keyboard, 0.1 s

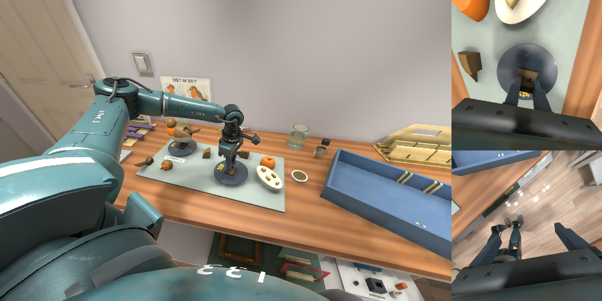R 454 171 -15, 0 100 0, 81 0 -59, 110. L 22 420 442, 0 100 1, -49 1 -87, 24. Base. Head 36 39. Camera 490, 0 62 78, 100 0 0

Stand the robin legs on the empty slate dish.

L> r1 x24
